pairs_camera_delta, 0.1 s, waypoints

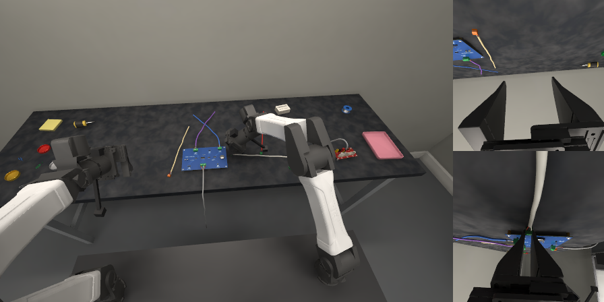R 22 8 857, -69 40 60, -7 79 -61, 10. L -365 64 640, -6 -21 98, -100 7 -5, 75. Head -5 52. Camera 1499, 0 -61 -79

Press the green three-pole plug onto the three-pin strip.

R: position x=-1 y=-2 z=+0 rotation rx=+0.4 ry=+0.3 rz=-0.2 grip=-10 | L: position x=+0 y=-1 z=+0 rotation rx=+0.0 ry=+0.0 rz=+0.1 | head pan=-0.8 tilt=+0.0
